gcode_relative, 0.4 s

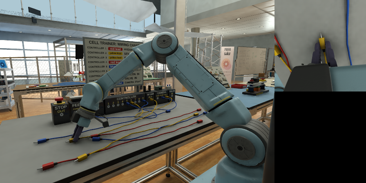R 492 388 17, 0 46 -89, 100 -1 0, 13. Base. Camera -112 507 293, 81 -56 -17, -57 -82 -1

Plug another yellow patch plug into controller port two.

G91 G1 X0.0 Y-0.7 Z2.4 A0.0 B0.0 C-1.0 S0.0
